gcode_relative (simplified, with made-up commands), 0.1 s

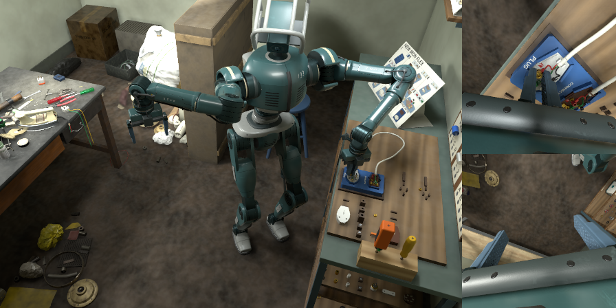R 164 -571 345, 0 0 -100, 0 100 0, 110. L 385 210 77, 1 0 -100, 18 98 0, 10. Base. Camera 1252 -659 1253, -68 25 -69, 35 94 0

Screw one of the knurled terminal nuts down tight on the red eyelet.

T2 G91 G1 X0.0 Y0.0 Z0.0 A0.0 B0.0 C0.0 S20.5
